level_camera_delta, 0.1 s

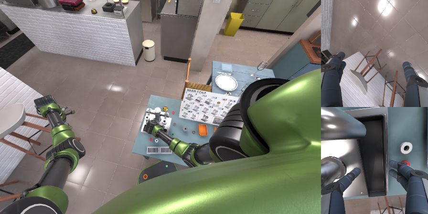R -48 997 350, -2 100 -2, -23 -2 -97, 64, tips 0 -41 145, 12 41 147, -12 41 146. L -665 775 357, -33 88 35, 32 45 -83, 126, tips 0 75 145, 12 -74 147, -12 -74 147. Base. Head -23 60. Camera 1819, 0 87 50, 100 0 0

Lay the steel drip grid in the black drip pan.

R506490476499508500499t500500500i500500500m500500500 L500500500500500500500 B500500500
